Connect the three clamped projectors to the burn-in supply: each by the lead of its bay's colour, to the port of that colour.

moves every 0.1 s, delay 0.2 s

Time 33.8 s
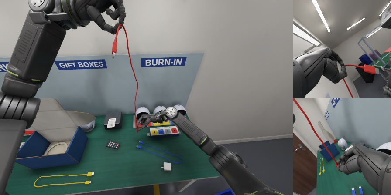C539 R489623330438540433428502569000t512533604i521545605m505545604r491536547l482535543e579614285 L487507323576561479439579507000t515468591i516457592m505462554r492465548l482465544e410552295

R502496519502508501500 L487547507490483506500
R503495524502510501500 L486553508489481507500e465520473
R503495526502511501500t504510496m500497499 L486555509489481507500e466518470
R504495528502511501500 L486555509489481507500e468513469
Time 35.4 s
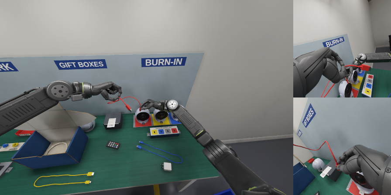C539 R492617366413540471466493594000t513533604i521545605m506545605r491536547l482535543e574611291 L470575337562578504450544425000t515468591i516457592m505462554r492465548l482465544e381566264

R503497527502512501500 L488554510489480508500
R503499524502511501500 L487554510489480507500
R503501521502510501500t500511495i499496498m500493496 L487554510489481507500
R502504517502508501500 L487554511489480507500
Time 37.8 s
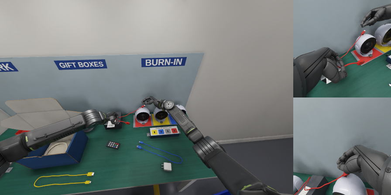C539 R494623385408539496491488599000t513536603i520544605m505544605r492535551l482534546e565610294 L455632348537593503509500400000t515468591i516457592m505462554r492465548l482465544e387580270

R509494481499496500500t500486501i500514500m500513500r500499504l500500501 L502465499
R510493478499496500500m500508501l500500501e521501492 L503460497501502499500
R511492477499496500500l500500501 L507453495504505498500
R511492475498496500500l500500501 L511447491506509497500
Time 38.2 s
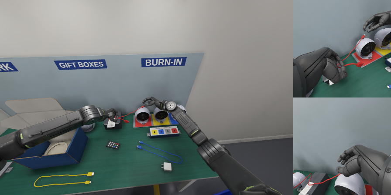C539 R496622380408539493488489599017t512525604i521554605m505555605r492534554l482534547e570612291 L455624348537593503509500400000t515468591i516457592m505462554r492465548l482465544e386577270

R511491475498495500500l500500501 L515442488508512496500e494480496
R511492475498495499500l501499502 L517438487509515496500e494479496
R511492475499495499500 L518437486511516495500e495480496
R511492475499495500500 L519437486512516495500e496480497
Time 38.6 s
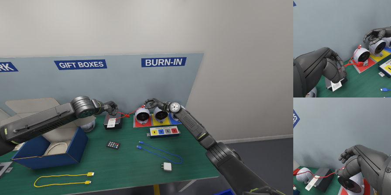C539 R500620372409539489484491598025t512520604i520559605m505559606r492534555l482534548e578612288 L458608346540591506500506400000t515468591i516457592m505462554r492465548l482465544e384571269

R512493475498495500500 L519437486512516495500
R512492476498495500500 L520436485513516495500
R511492476498496500500 L519437485513516495500
R511492475499496500500 L519437485514515495500
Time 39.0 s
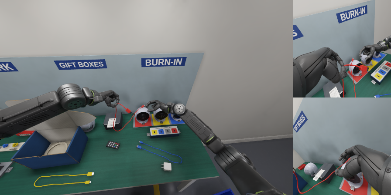C539 R503617364410539483479493597026t512520604i520559605m505559606r492534555l482533550e585612284 L464586342546588510483520404000t515468591i516457592m505462554r492465548l482465544e382564267

R511493475499495500500 L519437485515515495500
R511493475498495500500 L519437485516515495500
R511492476498495500500 L519437485517515496500
R511492476498495499500 L519437485517515495500e506487509
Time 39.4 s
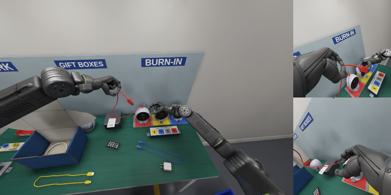C539 R507615356411539478474495596026t512520604i520559605m505559606r492534555l482533550e592611279 L471564338553584515467536413000t515468591i516457592m505462554r492465548l482465544e382559268

R511492476499495499500 L519437485518514495500e508487511
R511492475499495500500 L519438486518514495500e510486513
R511493476499496500500 L518439486519514496500e512487515
R510493478498496500500 L519439486519513495500
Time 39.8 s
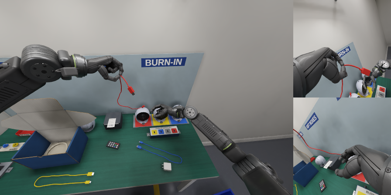C539 R511613347412539472469497595026t512520604i520559605m505559606r492534555l482533550e597610275 L478543333560577521455554429000t515468591i516457592m505462554r492465548l482465544e384555271

R509494480498496500500 L518439485519513495500
R507495483 L517442486518512495500
R506496486499497500500 L515450488516511496500
R504497489 L512460490513508497500
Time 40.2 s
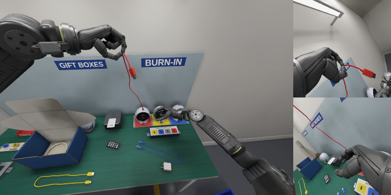C539 R514611340414539468465499594026t512520604i520559605m505559606r492534555l482533550e602608271 L484522329567569527448570450000t515468591i516457592m505462554r492465548l482465544e388550276

L507475493508505498500
R501498496
hold
R500499499
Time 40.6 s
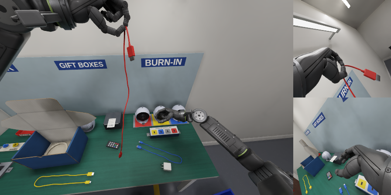C539 R516610336415539465462500593026t512520604i520559605m505559606r492534555l482533550e605607269 L489507326572562530446578467000t515468591i516457592m505462554r492465548l482465544e393547281

hold
hold
hold
hold
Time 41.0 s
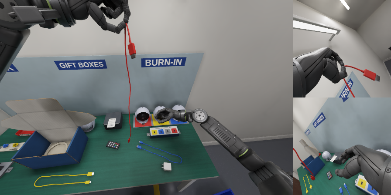C539 R516610336415539465462500593026t512520604i520559605m505559606r492534555l482533550e605607269 L489506326573561530447579469000t515468591i516457592m505462554r492465548l482465544e394547282

hold
hold
hold
hold
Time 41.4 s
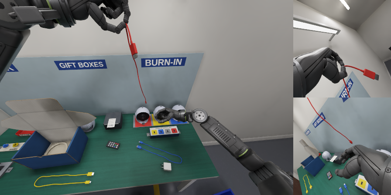C539 R516610336415539465462500593026t512520604i520559605m505559606r492534555l482533550e605607269 L489506326573561530447579469000t515468591i516457592m505462554r492465548l482465544e394547282

hold
hold
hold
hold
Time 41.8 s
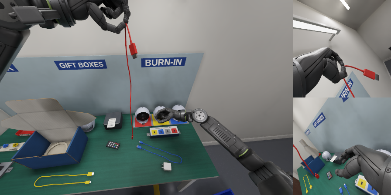C539 R516610336415539465462500593026t512520604i520559605m505559606r492534555l482533550e605607269 L489506326573562530447579468000t515468591i516457592m505462554r492465548l482465544e394547282

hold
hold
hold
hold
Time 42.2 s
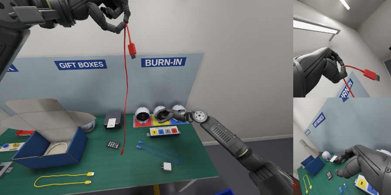C539 R516610336415539465462500593026t512520604i520559605m505559606r492534555l482533550e605607269 L489506326573562530447579468000t515468591i516457592m505462554r492465548l482465544e394547282

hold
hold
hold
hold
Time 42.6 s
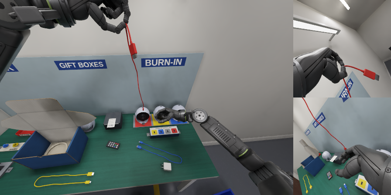C539 R516610336415539465462500593026t512520604i520559605m505559606r492534555l482533550e605607269 L489506326573562530447579468000t515468591i516457592m505462554r492465548l482465544e394547282

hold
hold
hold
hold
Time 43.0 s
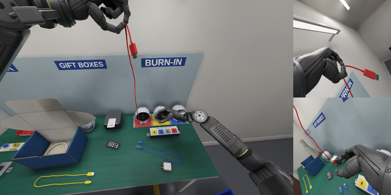C539 R516610336415539465462500593026t512520604i520559605m505559606r492534555l482533550e605607269 L489506326573562530447579468000t515468591i516457592m505462554r492465548l482465544e394547282

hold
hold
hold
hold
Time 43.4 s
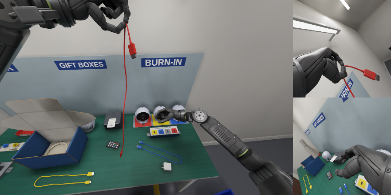C539 R516610336415539465462500593026t512520604i520559605m505559606r492534555l482533550e605607269 L489506326573562530447579468000t515468591i516457592m505462554r492465548l482465544e394547282

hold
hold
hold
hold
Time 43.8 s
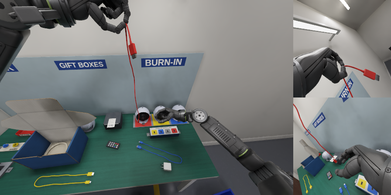C539 R516610336415539465462500593026t512520604i520559605m505559606r492534555l482533550e605607269 L489506326573562530447579468000t515468591i516457592m505462554r492465548l482465544e394547282

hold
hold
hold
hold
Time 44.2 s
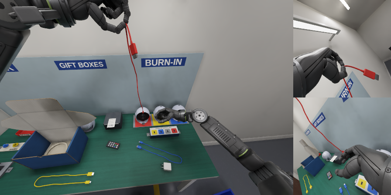C539 R516610336415539465462500593026t512520604i520559605m505559606r492534555l482533550e605607269 L489506326573562530447579468000t515468591i516457592m505462554r492465548l482465544e394547282

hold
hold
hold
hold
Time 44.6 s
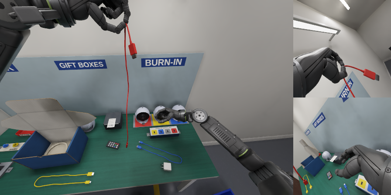C539 R516610336415539465462500593026t512520604i520559605m505559606r492534555l482533550e605607269 L489506326573562530447579468000t515468591i516457592m505462554r492465548l482465544e394547282

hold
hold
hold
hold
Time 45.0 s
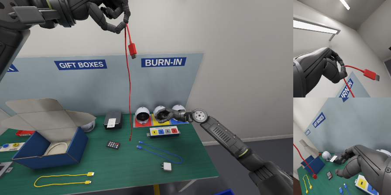C539 R516610336415539465462500593026t512520604i520559605m505559606r492534555l482533550e605607269 L489506326573562530447579468000t515468591i516457592m505462554r492465548l482465544e394547282

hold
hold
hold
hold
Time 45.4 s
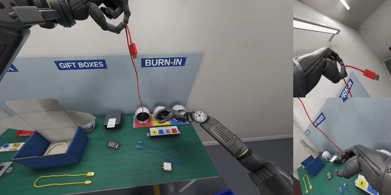C539 R516610336415539465462500593026t512520604i520559605m505559606r492534555l482533550e605607269 L489506326573562530447579468000t515468591i516457592m505462554r492465548l482465544e394547282

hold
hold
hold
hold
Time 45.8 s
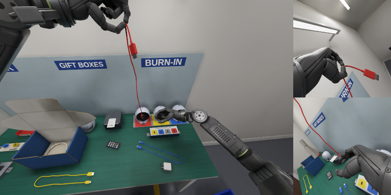C539 R516610336415539465462500593026t512520604i520559605m505559606r492534555l482533550e605607269 L489506326573562530447579468000t515468591i516457592m505462554r492465548l482465544e394547282

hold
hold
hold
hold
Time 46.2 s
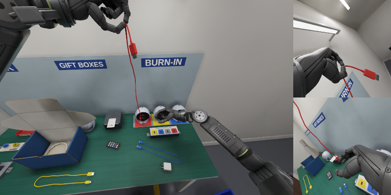C539 R516610336415539465462500593026t512520604i520559605m505559606r492534555l482533550e605607269 L489506326573562530447579468000t515468591i516457592m505462554r492465548l482465544e394547282

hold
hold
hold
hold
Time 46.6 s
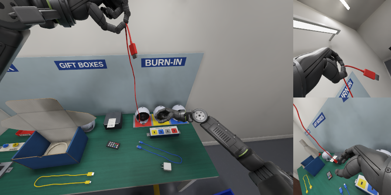C539 R516610336415539465462500593026t512520604i520559605m505559606r492534555l482533550e605607269 L489506326573562530447579468000t515468591i516457592m505462554r492465548l482465544e394547282

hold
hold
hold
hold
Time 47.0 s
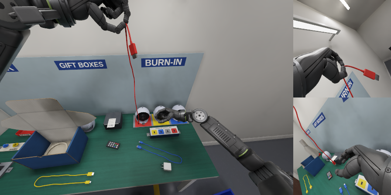C539 R516610336415539465462500593026t512520604i520559605m505559606r492534555l482533550e605607269 L489506326573562530447579468000t515468591i516457592m505462554r492465548l482465544e394547282

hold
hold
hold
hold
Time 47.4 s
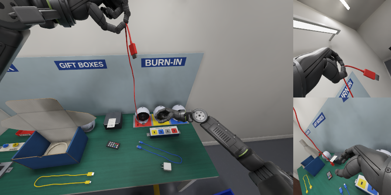C539 R516610336415539465462500593026t512520604i520559605m505559606r492534555l482533550e605607269 L489506326573562530447579468000t515468591i516457592m505462554r492465548l482465544e394547282

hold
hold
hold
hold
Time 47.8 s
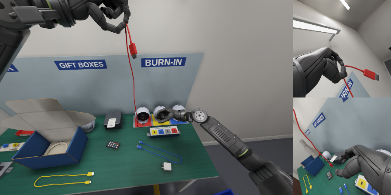C539 R516610336415539465462500593026t512520604i520559605m505559606r492534555l482533550e605607269 L489506326573562530447579468000t515468591i516457592m505462554r492465548l482465544e394547282

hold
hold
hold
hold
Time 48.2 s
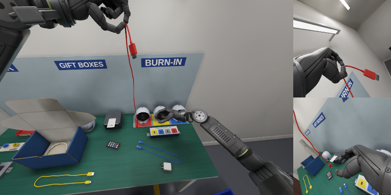C539 R516610336415539465462500593026t512520604i520559605m505559606r492534555l482533550e605607269 L489506326573562530447579468000t515468591i516457592m505462554r492465548l482465544e394547282

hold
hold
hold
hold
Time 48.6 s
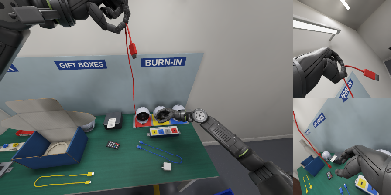C539 R516610336415539465462500593026t512520604i520559605m505559606r492534555l482533550e605607269 L489506326573562530447579468000t515468591i516457592m505462554r492465548l482465544e394547282

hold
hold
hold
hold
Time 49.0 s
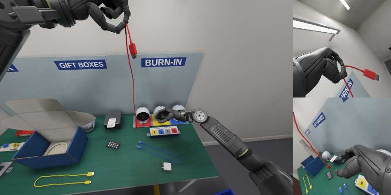C539 R516610336415539465462500593026t512520604i520559605m505559606r492534555l482533550e605607269 L489506326573562530447579468000t515468591i516457592m505462554r492465548l482465544e394547282

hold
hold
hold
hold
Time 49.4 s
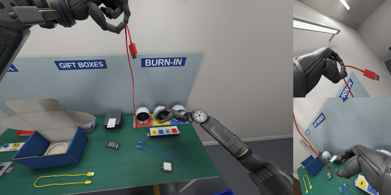C539 R516610336415539465462500593026t512520604i520559605m505559606r492534555l482533550e605607269 L489506326573562530447579468000t515468591i516457592m505462554r492465548l482465544e394547282

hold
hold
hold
R493504501501496500500 L499499499500505499500
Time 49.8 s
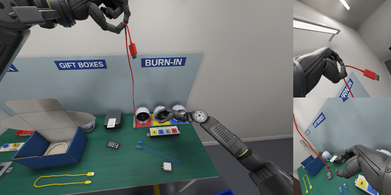C539 R516610336415539465462500593026t512520604i520559605m505559606r492534555l482533550e605607269 L489506326573562530447579468000t515468591i516457592m505462554r492465548l482465544e394547282

R486509504501491501500 L498499499500511499500
R477514507502486501500 L497499499500517500500
R471518509502482502500 L497500500500521500500
R468520509503480502500 L497500499500523500500
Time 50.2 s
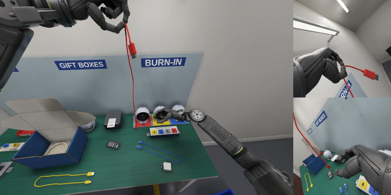C539 R514612337417539460457499590026t512520604i520559605m505559606r492534555l482533550e602608271 L488506326575561524445579472000t515468591i516457592m505462554r492465548l482465544e395549284

R466521509503480502500 L497500498501524499500e524513520
R466520508503480502500 L497499498501525500500
R467519508503480501500 L497499498501524500500
R472516506503483501500 L498499498500521500500
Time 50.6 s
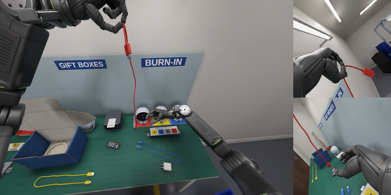C540 R503619340427538443437495578026t512520604i520559605m505559606r492534555l482533550e588612280 L488506325579561504440579488000t515468591i516457592m505462554r492465548l482465544e402554290

R478512505502487501500e468490524 L499500498500516500500
R487507502e482492516 L500500498500510500500
R494503500501497500500 L500499497500505500500
hold
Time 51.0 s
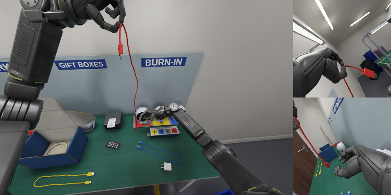C540 R495624341439538431423492564026t512520604i520559605m505559606r492534555l482533550e574611290 L487506324578561486438579503000t515468591i516457592m505462554r492465548l482465544e410555295

L501499498
hold
hold
hold
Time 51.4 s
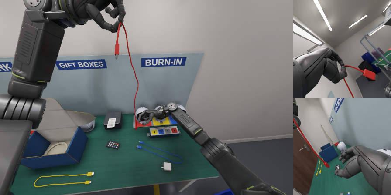C539 R494625342440539430422492563026t512520604i520559605m505559606r492534555l482533550e572610292 L487506324577561484439579504000t515468591i516457592m505462554r492465548l482465544e412555296

hold
hold
hold
hold
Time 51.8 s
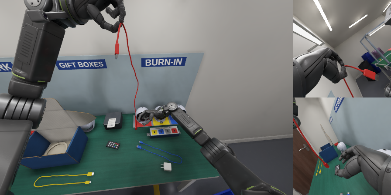C540 R494625342440539430423492563026t512520604i520559605m505559606r492534555l482533550e572610292 L487506324577561484439579504000t515468591i516457592m505462554r492465548l482465544e412555296

hold
R495496490500500501500t500501500m500499499
R490493481499500502500t501506499i500498500m500496499r500500499
R487492476499500502500t500502500m500498500r500500501
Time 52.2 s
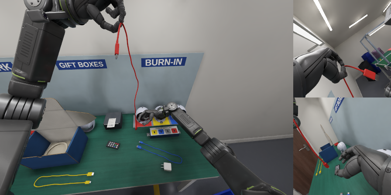C540 R494625342440539430423492563026t512520604i520559605m505559606r492534555l482533550e572610292 L487506324577561484439579504000t515468591i516457592m505462554r492465548l482465544e412555296

R487493477499500502500t500503500m500499500r500501500
R488496479t500508498i499496499m500496499r500500498l500500499
R489497483500500501500t500499500i500499500m500501500r499500500l500500501
R492498488r500500501
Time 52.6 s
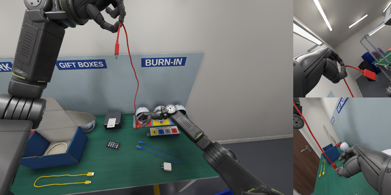C539 R489622335439537430423491563020t513523604i520557605m505556605r492534555l482533550e574613289 L487506324577561484439579504000t515468591i516457592m505462554r492465548l482465544e412555296

Rr500500501l500500501
hold
hold
hold
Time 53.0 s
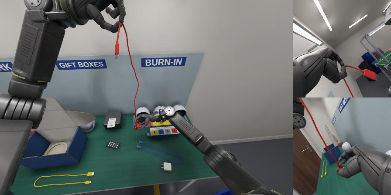C539 R487622331439537430423491563021t513523604i520556605m505557605r492534556l482533550e575614286 L487506324577561484439579504000t515468591i516457592m505462554r492465548l482465544e412555296

R499499498500501499500
R499499497500501498500
R499499497500501498500
hold
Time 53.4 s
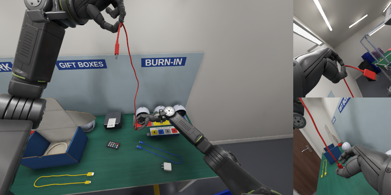C539 R487622331438537430423491563021t513522604i520556605m505557605r492534556l482533550e575615286 L487506324577561484439579504000t515468591i516457592m505462554r492465548l482465544e412555296

hold
hold
Rt500504500i500496500m500495500
hold
Ri500496500
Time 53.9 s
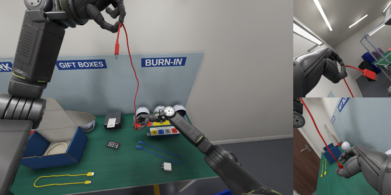C539 R486622331438538431423492564021t513522604i520556605m505557605r492534556l482533550e575614286 L487506324577561484439579504000t515468591i516457592m505462554r492465548l482465544e412555296

Rt500503500i500496500m500495500
Rt500503500i500496500m500495500
Ri500496500m500495500
Rt500503500i500495500m500495500
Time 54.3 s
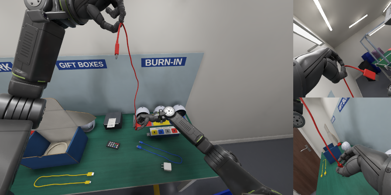C539 R486622331438538431423492564012t513526604i520552605m505552605r492534556l482533550e575614286 L487506324577561484439579504000t515468591i516457592m505462554r492465548l482465544e412555296

Rt500503500i500495500m500495500
Rt500503500i500495500m500495500
Rt500501500i500498500m500499500
Rt500507498i499498499m500497498r500500499l500500499
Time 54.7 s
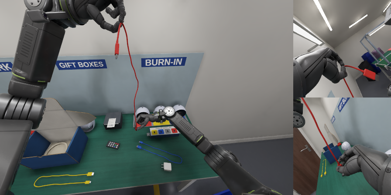C539 R486622330438538431423492564004t513529604i520546605m505546606r492534556l482533550e575614286 L487506324577561484439579504000t515468591i516457592m505462554r492465548l482465544e412555296

Rt501514495i498495497m500495496r500500497l500500498
Rt502517494i498494497m499493496l501500498
Ri498493497l501500498
Ri498492497m499492496r500500498l501501498
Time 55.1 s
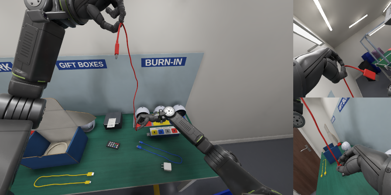C539 R486622330438538431423492564002t513530604i520545605m505545605r492534555l482533549e575614286 L487506324577561484439579504000t515468591i516457592m505462554r492465548l482465544e412555296

Rt501515494r500500498
Rr500500498l500500498
Rr500500498l500500498
hold
